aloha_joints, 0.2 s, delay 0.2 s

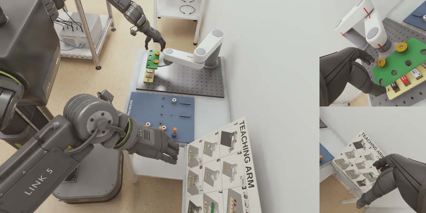R joints 146 79 -127 129 80 -73 50, 442 -300 355, 1 0 -100, 100 0 1, 81, tips 13 -10 103, 18 89 104, 3 90 105, -11 90 102, -24 88 86. L joints 93 81 -118 115 52 -37 47, 473 351 124, 0 0 -100, -99 13 0, 64, tips 13 -1 104, 20 -77 105, 5 -79 105, -9 -34 55, -18 -33 50. Torso joints 766. Base. Camera 439 -487 807, 5 57 -82, 100 -5 2
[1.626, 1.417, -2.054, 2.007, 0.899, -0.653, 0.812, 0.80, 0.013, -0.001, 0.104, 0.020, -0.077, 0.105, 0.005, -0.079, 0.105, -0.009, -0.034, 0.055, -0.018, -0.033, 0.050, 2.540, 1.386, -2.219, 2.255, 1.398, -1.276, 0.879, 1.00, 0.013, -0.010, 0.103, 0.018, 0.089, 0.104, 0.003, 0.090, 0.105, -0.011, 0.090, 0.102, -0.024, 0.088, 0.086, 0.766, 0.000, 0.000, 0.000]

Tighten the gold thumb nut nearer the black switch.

[1.579, 1.314, -1.963, 2.108, 0.677, -1.093, 1.489, 0.49, 0.013, -0.014, 0.104, 0.020, -0.064, 0.105, 0.005, -0.066, 0.105, -0.009, -0.034, 0.055, -0.018, -0.033, 0.050, 2.539, 1.382, -2.217, 2.253, 1.400, -1.275, 0.880, 1.00, 0.013, -0.010, 0.103, 0.018, 0.089, 0.104, 0.003, 0.090, 0.105, -0.011, 0.090, 0.102, -0.024, 0.088, 0.086, 0.766, 0.000, 0.000, 0.000]
